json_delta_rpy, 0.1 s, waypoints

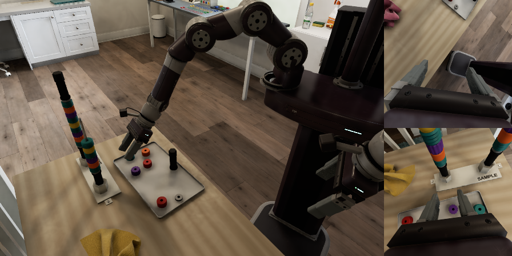R 466 -563 131, 62 -22 -75, -34 -94 -1, 45. L 421 60 327, -5 -40 -92, -98 -16 12, 94. Base. Camera 873 60 763, -63 -49 -60, -61 79 0

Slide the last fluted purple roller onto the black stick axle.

{"right": {"position": {"x": -18.7, "y": 3.1, "z": -42.6}, "rotation": {"roll": 0.8, "pitch": 2.7, "yaw": 1.9}}, "left": {"position": {"x": -0.7, "y": 0.3, "z": 0.0}, "rotation": {"roll": -0.1, "pitch": 0.0, "yaw": 0.0}}, "base": {"forward": 0.8, "left": 0.3, "turn_left": 0.0}}
